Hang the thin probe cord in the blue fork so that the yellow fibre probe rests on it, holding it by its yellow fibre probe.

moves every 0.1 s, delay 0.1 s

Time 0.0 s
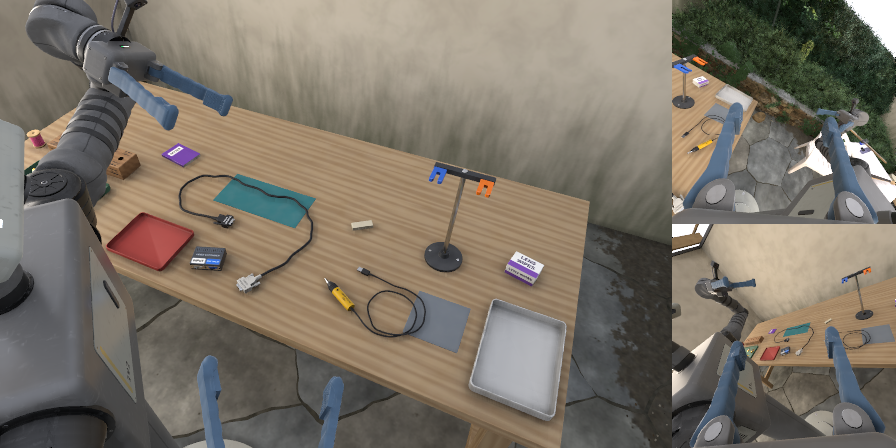C546 R478622309491517598592538502124e480693232 L448596396584530455469459414124e374635482

hold
R501505506
R503513515499499498500
R505525528496497496500
R507534540493494493500
R509541549490492490500
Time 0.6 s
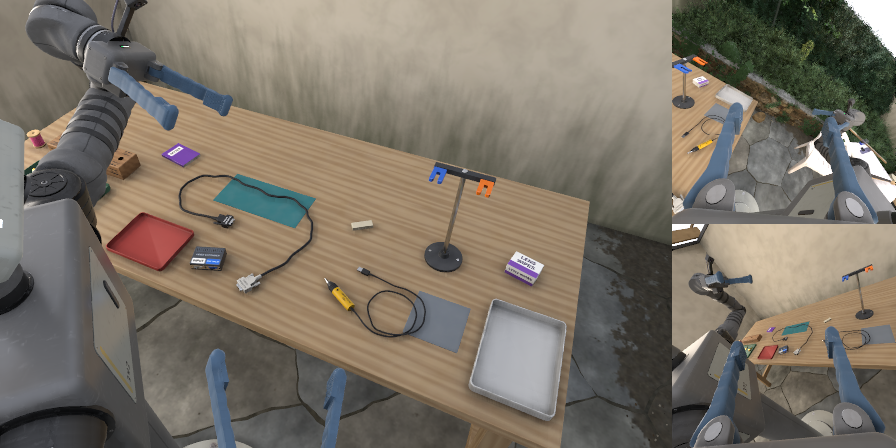C546 R479627314489519598593536503124e479695233 L448596396584530455469459414124e374635482

R510544555489491489500e510495506
R511545558489491488500e516491510
R512544559489491488500e522489515
R513543560488491487500e526486520
R513543560488492487500e529485526
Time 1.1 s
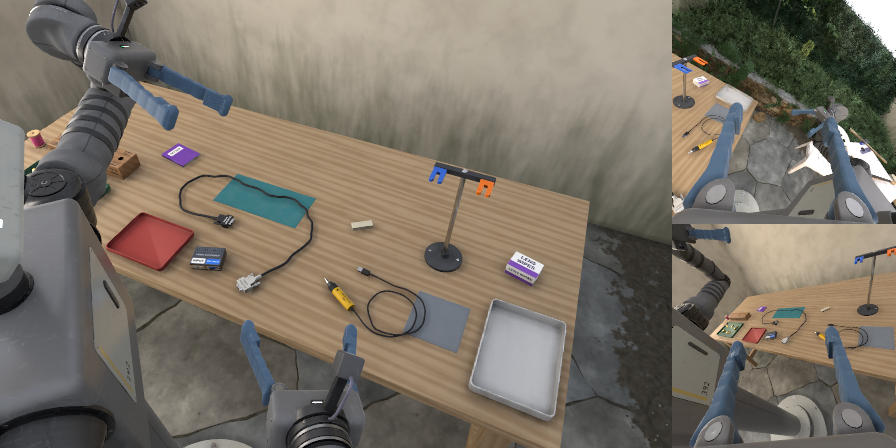C546 R483644337481535592597523511124e483694236 L448596396584530455469459414124e374635482

R513542560488492488500
R513542561489492488500
R513542560489491488500
R514543561489491487460
R513544560488491487460
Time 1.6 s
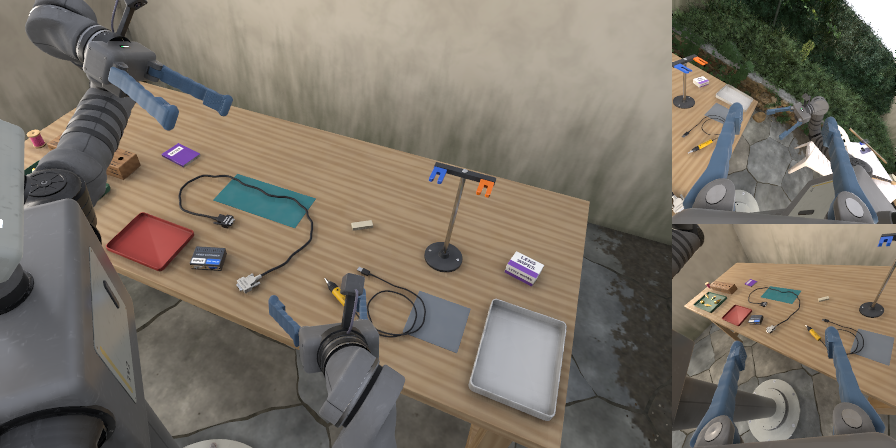C546 R488661361477552582597509522124e494688249 L448596396584530455469459414124e374635482

R514545559488492487460e522486550
R513546558488492487500e518487552
R513547557488491487500
R512549556488491486460
R511551554488491486460
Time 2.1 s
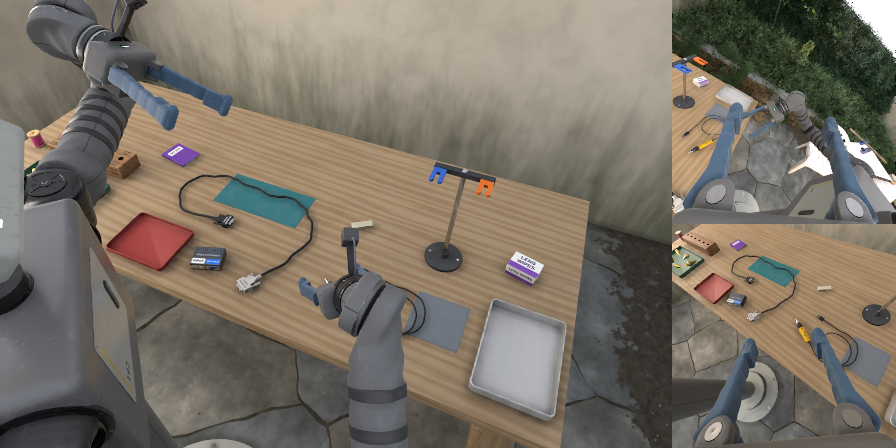C546 R492679384477569569594498534084e503682269 L448596396584530455469459414124e374635482

R510553551488491486460
R509556548488491486460
R509559545488490486460e499492551
R508562541488490486478e495494550
R506562535488491487500e492498546
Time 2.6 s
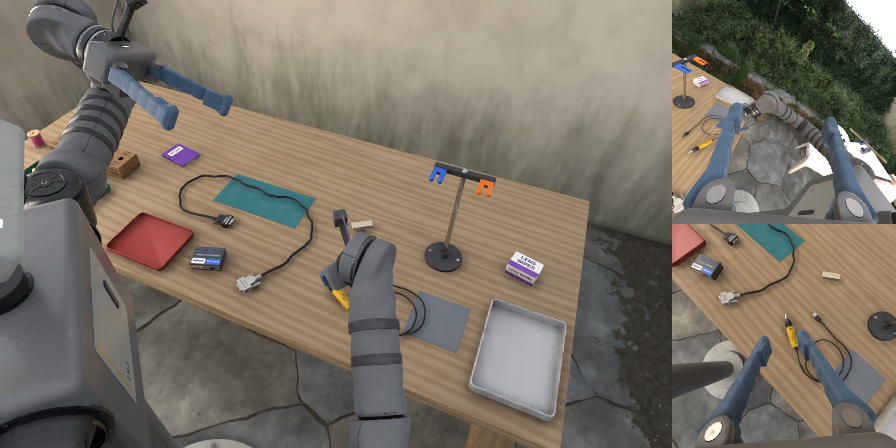C546 R496701404482583553587488548039e505676289 L448596396584530455469459414124e374635482

R503559528489492488500e491500540
R502552521492494491500
R501544515
R500531509498499496500
R500518505
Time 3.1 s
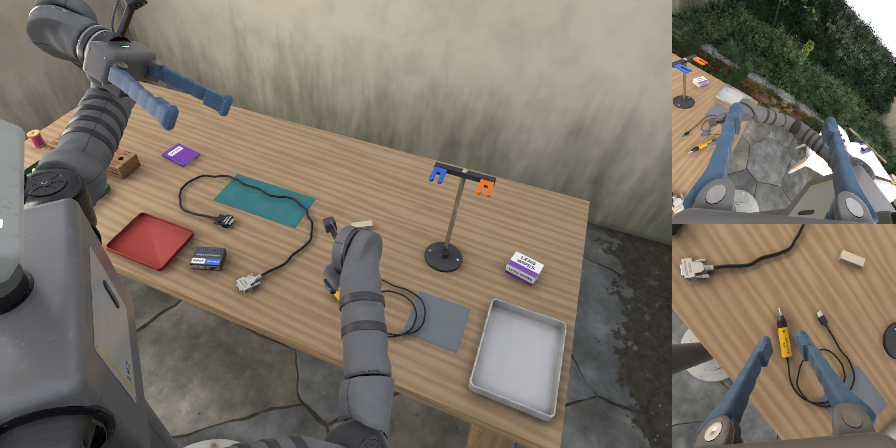C546 R497722414488590541580484558038e502677304 L448596396584530455469459414124e374635482

R500508502500500499500
hold
hold
hold
R500507502
R500515504
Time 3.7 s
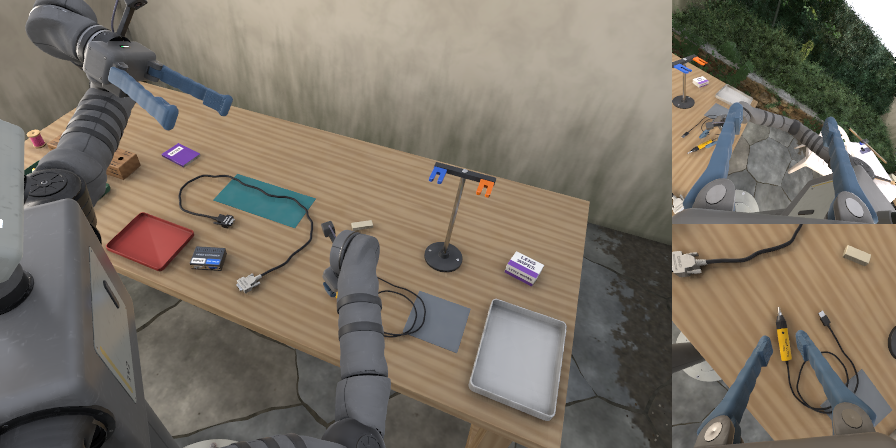C546 R497726415489590541580483558038e500679305 L448596396584530455469459414124e374635482

R499524505
R499527506
R499527505
R499524505
R499519504
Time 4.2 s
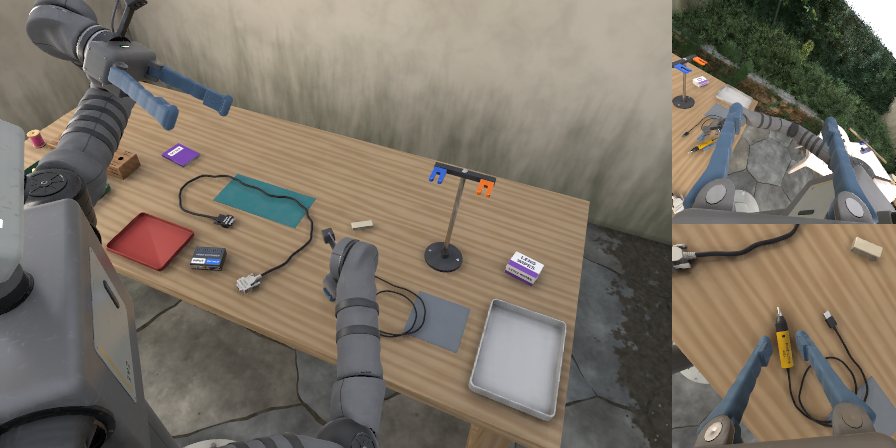C546 R496734417489590541580483558038e498682307 L448596396584530455469459414124e374635482

R499515503
R500509502
hold
hold
R500500500500500500462
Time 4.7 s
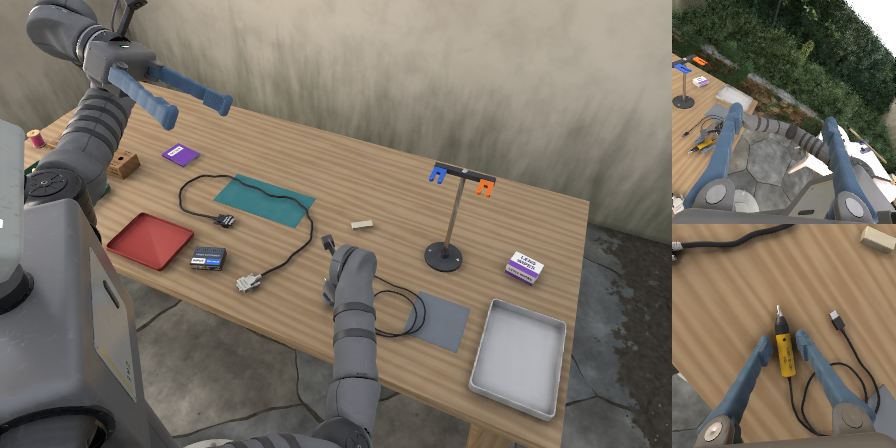C546 R496739418489590541580483558038e496684308 L448596396584530455469459414124e374635482

hold
hold
hold
hold
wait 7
R501489500501500500500e501499499
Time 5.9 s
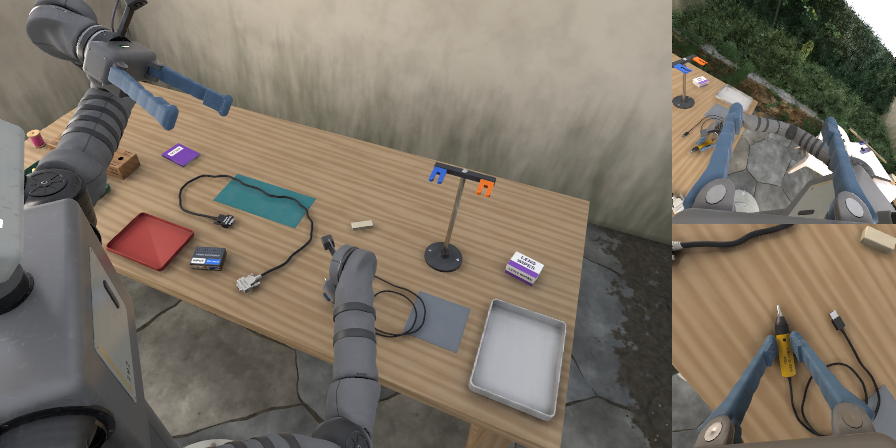C546 R496739418489590541580483558020e496685308 L448596396584530455469459414124e374635482

R501477500502501500500e504496497
R504461501507502502500
R506451502512504504500
R510445502517505506500
R513444502520506506500
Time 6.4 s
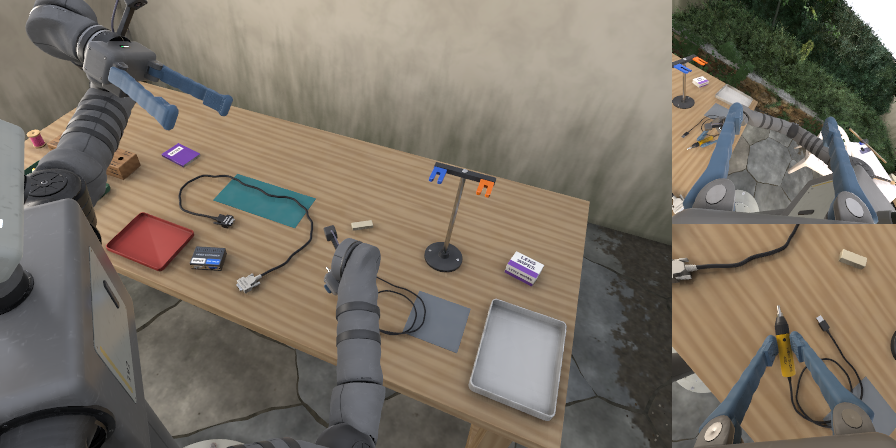C546 R497727418489587549582480554020e498683305 L448596396584530455469459414124e374635482

R516445503522507507500e498515473
R519446504523507507500e494518477
R522447504523507508500
R524447504523507507500
R527449504523507507500
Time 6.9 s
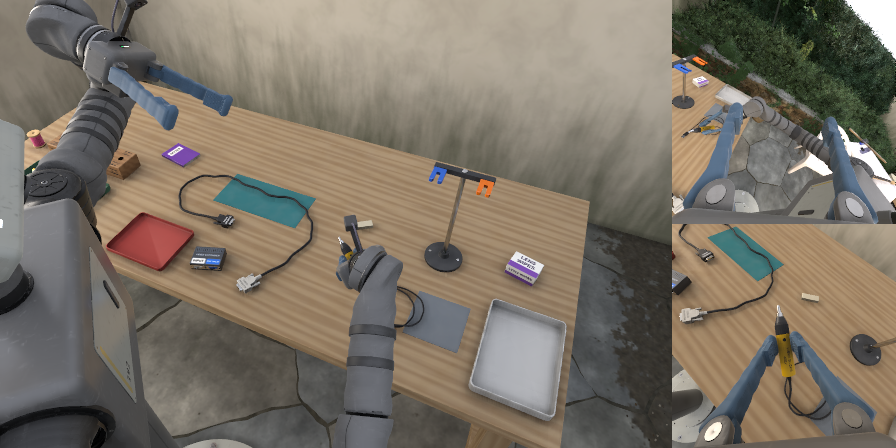C546 R504705420487567573588475540020e498688295 L448596396584530455469459414124e374635482

R528450505524507507500
R529452505524507507500
R530453506523508507500e485519502
R531455506523508507500
R532456507523508507500
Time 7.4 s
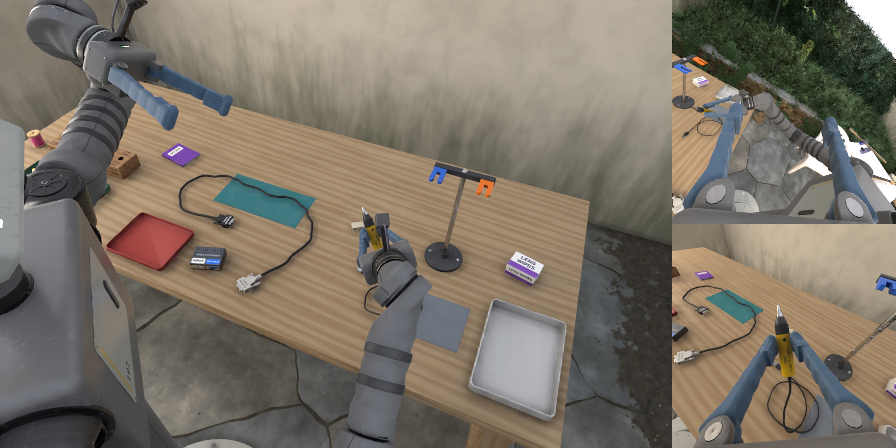C546 R516686422489540591594474523020e494694292 L448596396584530455469459414124e374635482

R533458507523508507500
R532460507523508507500
R531462508523508507500
R530465508524508507500
R529467509524508507500
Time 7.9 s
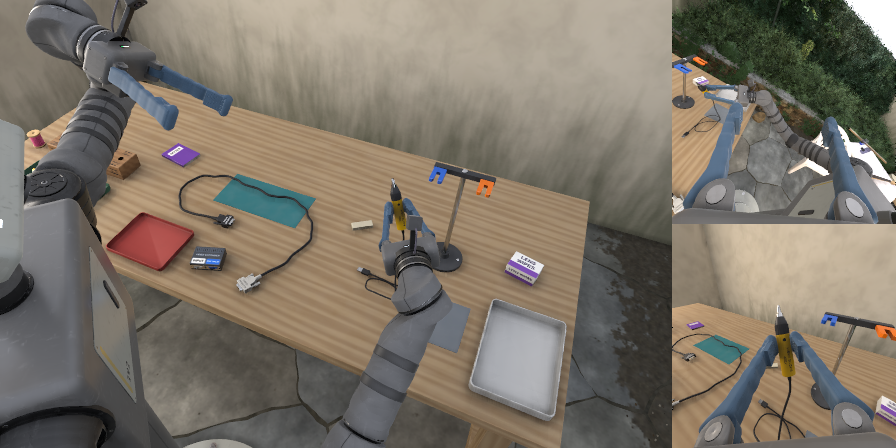C546 R528669425496509600598480506020e488699298 L448596396584530455469459414124e374635482

R528470510523508507500
R527472510523508508500e475507537
R525474511523508508500
R522479511522507507500
R518483511520507506500
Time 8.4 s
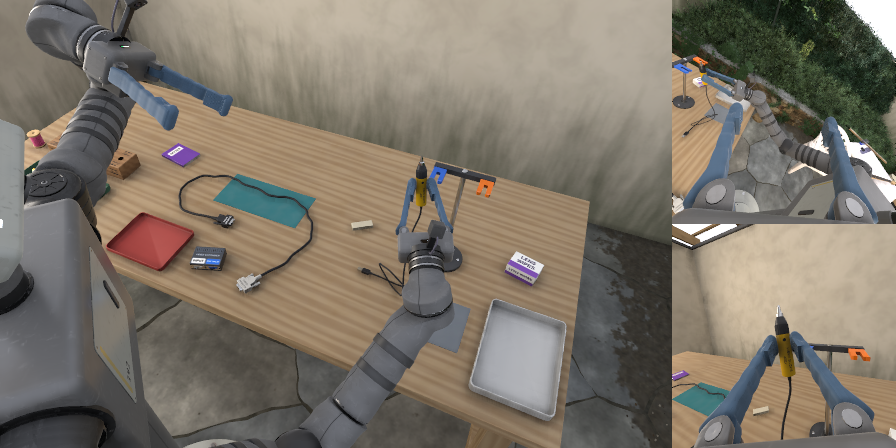C546 R539657429507477597599491491020e480703310 L448596396584530455469459414124e374635482

R516486512516506505500
R513488514512505504500
R509491511507503503500
hold
hold
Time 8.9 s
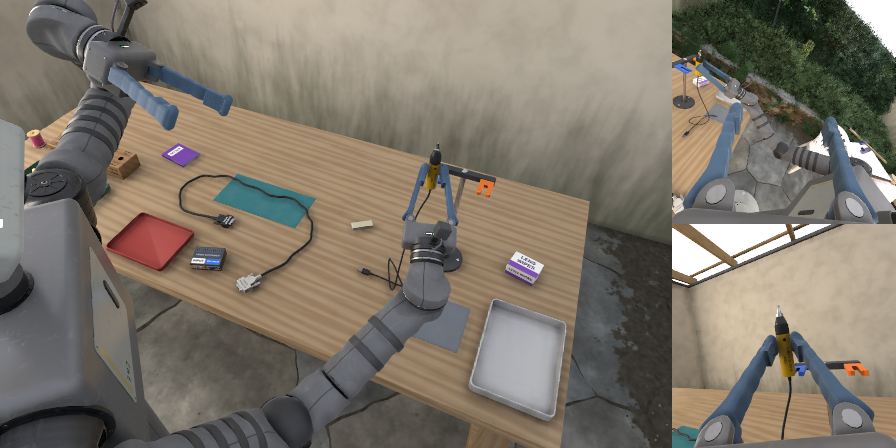C546 R545652434515460591599499484020e473701323 L448596396584530455469459414124e374635482

hold
hold
hold
hold
R504501508e505493504
R508501515501500500500e510485507
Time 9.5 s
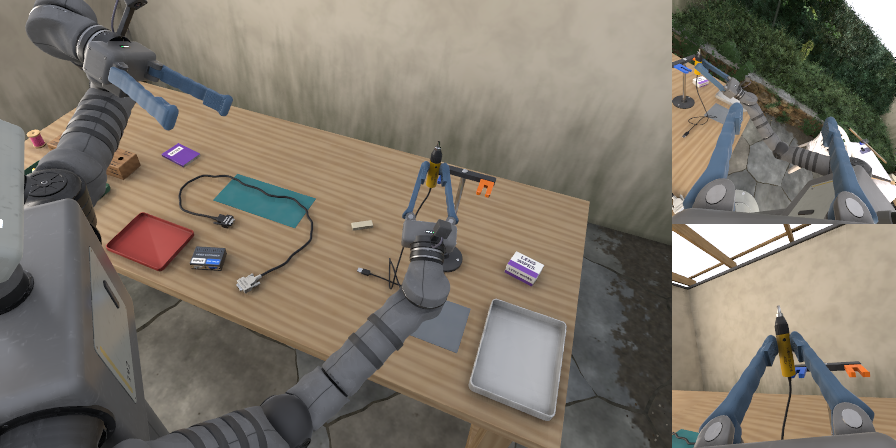C546 R545652434515460590599500484020e473700324 L448596396584530455469459414124e374635482

R511501522e514479511
R512501523
R511501523
R509501521
R507504517e509481510
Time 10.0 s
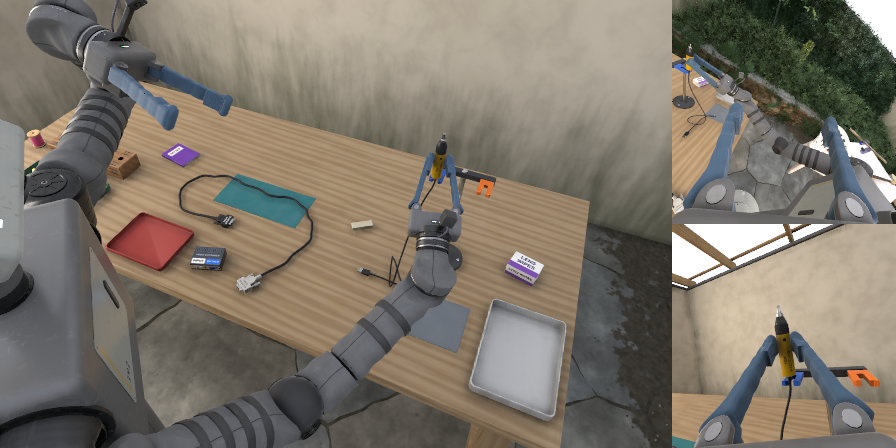C546 R549652442515459590599500484020e477693328 L448596396584530455469459414124e374635482

R505506512e508486505
R504508507e505492502
R502508503
R501506501
R500505500
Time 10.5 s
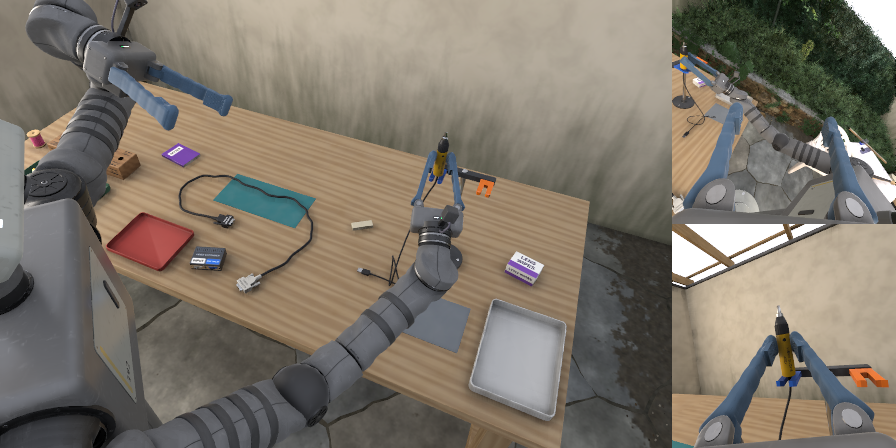C546 R551655446515459590599500484020e480687331 L448596396584530455469459414124e374635482

R500503500
hold
hold
R500501500500500500534
hold
hold
